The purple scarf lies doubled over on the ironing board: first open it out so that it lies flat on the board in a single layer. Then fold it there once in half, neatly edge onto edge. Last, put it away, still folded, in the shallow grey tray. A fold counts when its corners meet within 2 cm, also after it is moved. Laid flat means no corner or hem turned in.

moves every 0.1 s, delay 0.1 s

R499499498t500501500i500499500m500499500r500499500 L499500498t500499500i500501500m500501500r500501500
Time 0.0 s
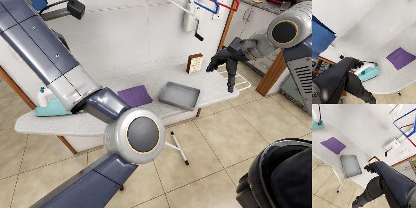C547 R559578356500600500466500594096t515488623i521606624m504606625r487607622l472604602e615576294 L439562347500600500534500406096t515512623i521394624m504394625r487393622l472396602e494558287

R487501501t500509501i500491501m500491500r500491500l500493504 L502506498502503501500t500491501i500509501m500509500r500509500l500507504
R467504505i500487501m500488500r500488500l500491505 L506516498505508501500t500488501i500513501m500512500r500512500l500509505
R454507508t500508501i500494501m500489500r500489500l501491504 L507523497507510501500t500485501i500513501m500512500r500512500l501509504
R451509508499499499500t500506500i500496500m500495500r500495500l501496502 L506525497508510502500t500487500i500512500m500512500r500512500l501510504
R452510508t500505501m500499500r500498500l500498501e480491530 L507524497508510502500t500488500i500511500m500512500r500512500l500508502
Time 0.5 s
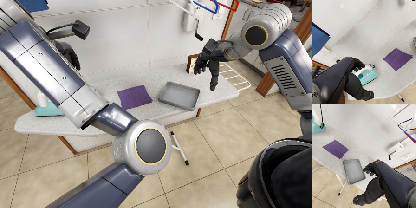C547 R542581359501600499466501594080t515499624i521594626m504593625r488593622l473594607e608574306 L442571347498600509521510403069t515495625i521412626m504409625r488409622l473407608e498567283

R454511508t500516501i500491500m500497500r500499500 L508523496507511501500t500487500i500510500m500512500r500512500l500513501
R455512507t500504500i500499500m500499500 L507523496507510501500t500488500i500511500m500512500r500512500l500512500e508517489
R455513507500500500500t500512500i500495501m500496500 L507523497507510500500t500490500i500512500m500512500r500512500l500511500
R456514507t500493499i500503500m500501500 L507523497507510500500t500491500i500513500m500512500r500512500l500512500
R456515507m500501500 L506522497507509500500t500491500i500511500m500512500r500512500l500512500
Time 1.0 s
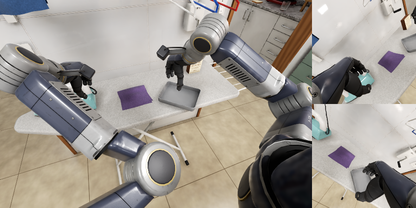C547 R517588364501600498466502594064t515510625i521588626m504590625r488593622l472593608e593571321 L447584346500597523501523403033t515478625i521430626m504429625r488429622l472427609e502577277

R457518507500499500500e469501519 L506522497507510500500t500491500m500505500r500505500l500505500
R458520507e471501516 L506522497507510499500t500496500m500505500r500504500l500504500
R458522506500500500500 L506522497507509499500t500500499i500502500m500501500
R458523506 L506521497507509499500t500495498i500504499m500503499
R459525506500500500500 L505521497506509499500t499500500i500501500m500501500
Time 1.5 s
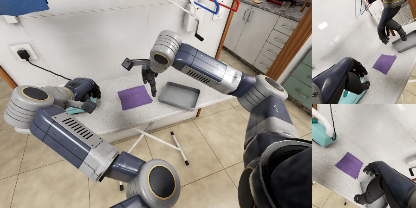C547 R494601369502600497465503594074t515502624i521591626m504592625r488592622l472593608e576574330 L451597346506593536484536408017t515470624i521439625m504437625r488437622l472435609e502588272

R460526507 L505521498506509498500t500496499i500502499m500502499e497512496
R471519505 L504515498505507498500t501491498i500504498m500503499
R488508501 Lt500500501i500498500m500499500
R499500498500500501500 L501500498
Lm500498501
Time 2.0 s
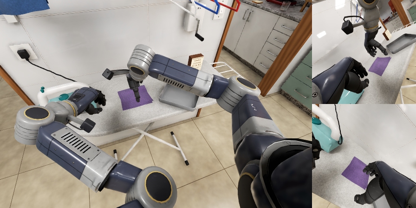C547 R482609371502600497465504594074t515502624i521591626m504592625r488592622l472593608e566576332 L453603346511591541476543413012t515466624i521440625m504439625r488437622l472435609e502591270

hold
R499500499
hold
R498499498 L498499498
hold
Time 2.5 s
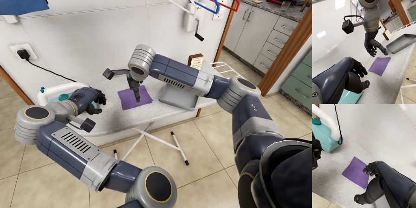C547 R482609371501600496465504594074t515502624i521591626m504592625r488592622l472593608e566576332 L453603346511591541476542413016t515469625i521438625m504437625r488437622l472435609e502591270

hold
hold
R500500499 L499500499
R500505499e500503501 L499505499e499506501
R499514499e500511501 L500514498e499514501
R499521499e499520500 L500521499e500521500
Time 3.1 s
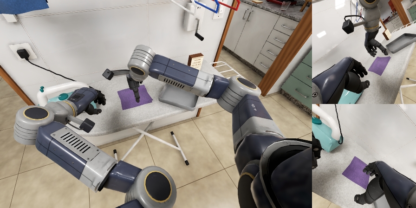C547 R482609371501600496465504594074t515502624i521591626m504592625r488592622l472593608e566576332 L453603346511591541476542413016t515469625i521438625m504437625r488437622l472435609e502592270

R499523499e499523500 L500524499e499523499
R500522499e500522500 L500523499e499522499
R500520498e500521500 L499520499e499520501
R500515498e499518501 L499515498e499517503
Re498510501 L500507498e500510503
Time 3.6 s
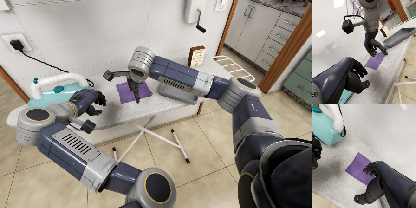C547 R482610371501600496465504594074t515502624i521591626m504592625r488592622l472593608e566576332 L453604346511591541476542413016t515469625i521438625m504437625r488437622l472435609e502592270

R499500499
hold
hold
L499500499
hold
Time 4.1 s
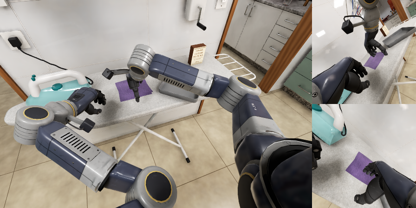C547 R482609371501600496465504594074t515502624i521591626m504592625r488592622l472593608e566576332 L453603346511591541476542413016t515469625i521438625m504437625r488437622l472435609e502591270

Le491516498
Le482532494
Le476537492
Le474535491
Le472532491
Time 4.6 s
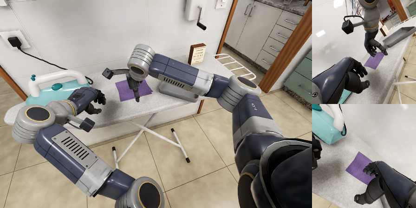C547 R482609371501600496465504594074t515502624i521591626m504592625r488592622l472593608e566575332 L453603346511591541476542412016t515469625i521438625m504437625r488437622l472435609e492606267

Le470528491
Le470525491
Le470522492
Le470520493
Le470517493
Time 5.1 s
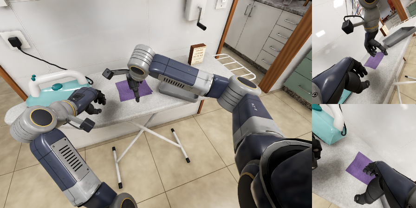C547 R482609371501600496465504594074t515502624i521591626m504592625r488592622l472593608e566576332 L453603346511591541476542412016t515469625i521438625m504437625r488437622l472435609e479617263

Le471514493
Le472511493
Le473509494
Le479506495
hold
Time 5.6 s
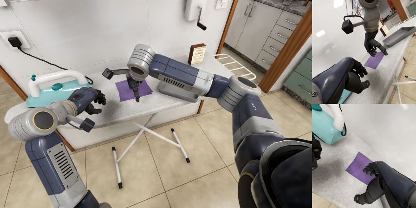C547 R482609371501600496465504594074t515502624i521591626m504592625r488592622l472593608e566576332 L453603346511591541476542412016t515469625i521438625m504437625r488437622l472435609e463625259

hold
hold
R498514498
R496526497
R497524498
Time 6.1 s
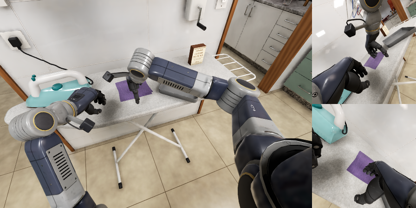C547 R481615371501600496465504594074t515502624i521591626m504592625r488592622l472593608e565579332 L453603346511591541476542413016t515469625i521438625m504437625r488437622l472435609e461626258

R499515499
R500507499
hold
hold
hold
R498500504 L502500501
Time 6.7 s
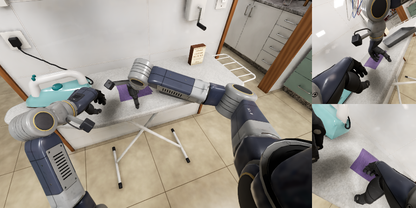C547 R481619371501600497465503594074t515502624i521591626m504592625r488592622l472593608e565581331 L453603346511591541476542413016t515469625i521438625m504437625r488437622l472435609e461626259

R496500510 L505501504501500500500
R493500519e488492505 L510503510503500499500
R490500527 L516506516505500499500
R487500533 L521507521506500499500
R486500535m500503501 L522507525507500498500
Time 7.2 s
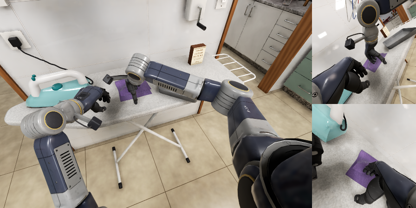C547 R478619379502600497465504594073t515502624i521591626m504590625r488592622l472593608e561579333 L457604351512589544477546414016t515469625i521438625m504437625r488437622l472435609e462626257

R487500533 L522508525507500498500
R489500530m500504501 L520508524506500498500
R490500525 L519507525506500498500
R491500522m500504500e478492501 L517507526507500498500
R492501521e478490501 L516507526507500499500
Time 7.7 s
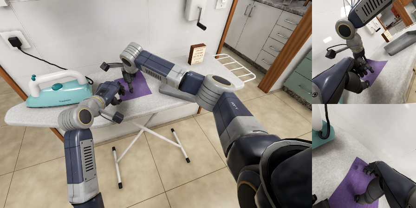C547 R471618397501600496465504594074t515502624i521591626m504590626r488592622l472593608e548575334 L469609365515583554478556420016t515469625i521438625m504437625r488437622l472435609e464626256

R493501519m500504500 L515507526506500499500
R493500518 L514506525505500499500
R492500519 L512505523503499499500
R492500518 L510504520
R493500516 L508503517501500500500
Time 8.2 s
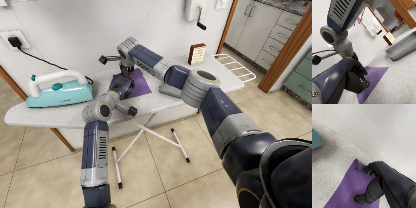C547 R467618408501600496465504594074t515502624i521591626m504591625r488592622l472593608e535571334 L477612380517577561480564426016t515469625i521438625m504437625r488437622l472435609e467623260

R496500509 L504501509
Rm499504500
hold
L500499499
Rt500505500i500497499m500497500r500496500l500496501 L499500501
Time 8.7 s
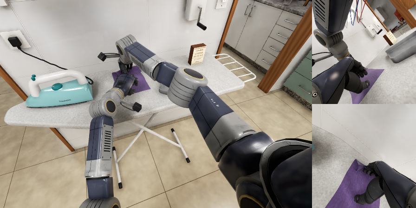C547 R465618413501600497465504594075t515502624i521591626m504593625r488592622l472593608e527568332 L479613385517577562480564426016t515469625i521438625m504437625r488437622l472435609e468621263

Rt500512500i500490500m500488500r500488500l500489501 L496505510
R501499498i500489500l500493501 L493510518
R501497498t500504500i500495500m500494500r500495500l500495500 L494511515
R501495498t500502500i500497500m500495500r500497500l500498500 L497508509
R500493497t500507500i500496500m500498500r500495500l500495500 L499505503
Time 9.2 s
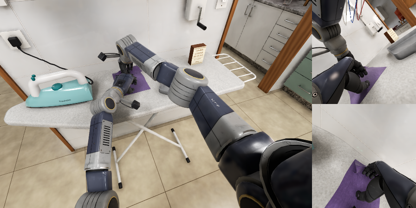C547 R465618413501600497465504594054t515513624i521581625m504583625r488581622l472584609e527568331 L477617391517577562480564426016t515468625i521438625m504437625r488437622l472435609e466619267

R501493496t500502500i500498500m500497500r500499500l500499500 L501505498
R505491489499500499500t500508499i500495499m500497499r500495500l500495500 L505505487t499503500
R509489480497499499500t500498500i500501500m500499500r500502500l500502500 L510504476t500505501
R511490472r500502500l500502500 L513502469t501507501
R513494468499500500500e534507505 L513502468t501509502e505512476
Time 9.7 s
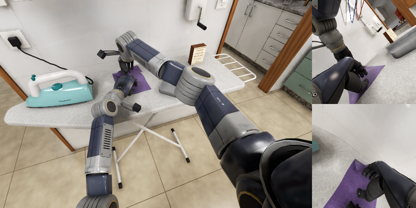C547 R467614408502600495464506593044t515519624i521577625m504578625r488577622l472579609e534568333 L479618387517576563480565426011t514463623i521438625m504437625r488437622l472435609e467622263

R514497466t500498500e533507503 L511502471t501510502e504510477
R513500464e530509500 L510502473t501510502e501509479
R513501463e528509498 L509503475t501510503e499508481
R513501464 L509503477t502511503e499507482
R512501466 L507503481
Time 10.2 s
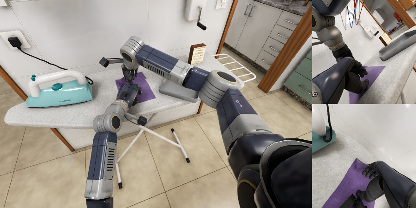C547 R474613390502600495465506593047t515517624i521579625m504579625r488580622l472582609e553573334 L485618373517576563480565427013t514465623i521438625m504437625r488438621l472435609e467627251

R510503470t500492500 L504504486t502512502
R507505476t500486501 L500504492t502512502r498493502
R504508481499499499500t500481501 L498504498498500499500t503513502r498491502
R502514484t499477501
R501519486t499473500 Lt503515503
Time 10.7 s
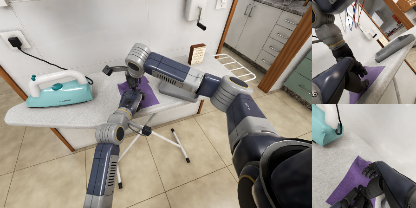C547 R479613379502600494465507593034t516530623i521579625m504579625r488580622l472582609e561576333 L488618365516575564479566428013t514465623i521438625m504437625r489446620l472435609e466630244

R501517488t499470500 Lt504517504r497485503
Rt502468499 Lt503519504r497481504
Rt505468499 Lt503520503r496478505
Rt506467498 Lt503521503r496475506
R498508490t506461496i500506500m500506500r500506500l500506500 Lt503522503m499495501r495472507
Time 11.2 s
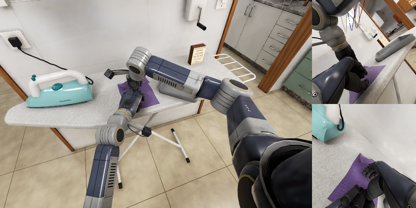C547 R480617379503600492465509593041t511524624i521579625m504579625r488580622l472582609e561578333 L488618365517575565480567428009t515463623i521438625m505441624r489453616l472435609e466630244

R496508496t506454493i500514500m500514500r500514500l500514498 Lt503523504m498494502r496470507
R493507502502500500500t507449491i500516500m500519500r500518500l500516496 Lt503524503m498493502r495469507
R492507506i500513500e493499501 Lt503524503m498492502r495468506
R492507508t512464489 Lt502525503m497493502r495466506
R491506509503501500500t513470489 Lm497494503r496466505
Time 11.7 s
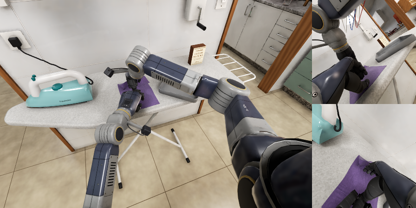C547 R478617384502600493464508593087t512497625i521598626m504599625r488599622l472599605e558577333 L487618366517575564481566427013t517466623i521438625m505438624r486445618l472435609e466630245

R490506509t513475491 Lt499525503r497469504
R488504509t513481492 Lm497497501r499473503
R488502510502501501500t514487495 Lt496523502r500478502
R487502512502501501500t513493497 Lt494522502m499499501r501479502
R488502513t512499499m501503500r500501500 Lt493521501m502502499r502486502
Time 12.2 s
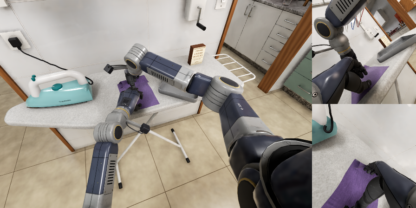C547 R476618391502600495464506593096t513479619i521599626m504597625r488599622l472599605e554577334 L486617367517575564482566427020t520470625i521438625m502434626r484427622l472435609e466630246

R490502515t504505501 Lt494520501m502504499r503502501
R493502517t495515506i500502499m501503500 Lt494518501r502520499
R493502518t492515506m501505500 Lt493517501r501521498
R493502518501500500500t493511504m500508501 Lt493517501m501501500r500515498
R493502519t496506501m500511500 Lt493516501
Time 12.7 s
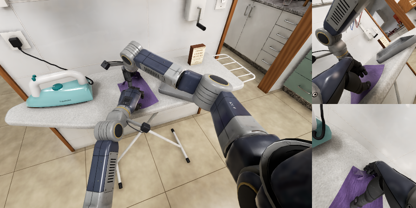C547 R471619401502600496465504594092t518490624i521600625m505596625r488600622l472599605e544575335 L487617367518575563481566427019t517472625i521438625m503437626r487433623l472435609e467629247

R493501518i500499500
R492502518501500500500m500506499 Lt493515501
R492501519m499505500 Lt493514501
R492499519503500501500m499500500 Lt492514501
R492497519506500503500 Lt492513501
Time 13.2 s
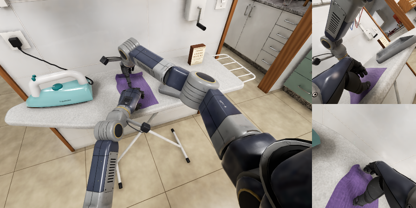C547 R467619411501600498465503594092t515494624i521599625m504604625r488600622l472599605e532571333 L487617367518576563481565427019t516472625i521438625m504438626r487437622l472435609e467629247

R492494520510501504500m500496500 Lt492512500
R492493519512500504500
R495496512509500503500 Lt492512500
Rm500499500 Lt492511501
hold
